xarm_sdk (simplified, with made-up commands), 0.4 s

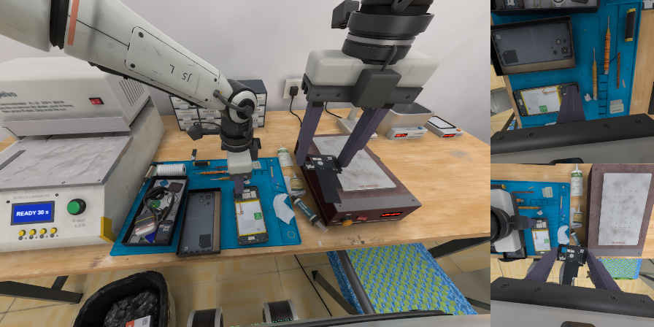R 359 -170 205, 0 0 -100, -15 -99 0, 70. L 428 -13 29, 0 0 -100, 100 4 0, 0. Base. Head -5 46. Camera 150 -7 417, 69 -6 -72, -9 -100 0
right.set_servo_cartesian([358.8, -170.2, 204.6, 179.9, -0.1, -8.4])
right.set_gripper_position(462)
left.set_servo_cartesian([428.3, -13.1, 29.0, -179.9, 0.0, 92.5])
left.set_gripper_position(0)
base.move(0.0, 0.0, 0.0)
head.move(-4.9, 45.8)

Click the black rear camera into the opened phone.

right.set_gripper_position(442)
left.set_servo_cartesian([428.3, -13.3, 23.1, -179.8, 0.0, 92.3])
left.set_gripper_position(3)
base.move(-0.1, 0.0, 0.0)
